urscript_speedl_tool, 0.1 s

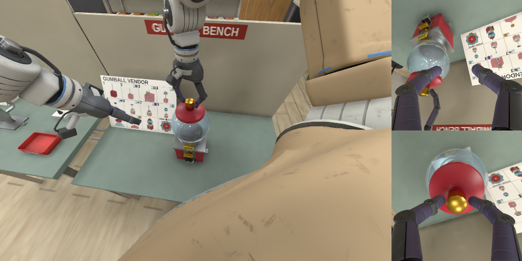R -21 309 343, 0 100 0, -86 0 51, 36, tips 0 -27 146, 0 26 147. L -200 293 260, 25 87 42, -87 1 50, 47, tips 0 32 146, 0 -32 147. Base. Head -37 54. Camera 664, 0 81 58, 100 0 0

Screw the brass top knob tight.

speedl(in_tool([0.000, 0.000, -0.003, 0.00, 0.01, -1.92]), a=5) # right
rq_move(179) # right
set_thumb([0.000, 0.000, 0.000]) # right
set_index([0.000, 0.000, 0.000]) # right
speedl(in_tool([0.000, 0.000, 0.000, 0.00, 0.00, 0.00]), a=5) # left
rq_move(160) # left
set_thumb([0.000, 0.000, 0.000]) # left
set_index([0.000, 0.000, 0.000]) # left
set_base([0.000, 0.000, 0.00])
set_head([0.00, 0.00])
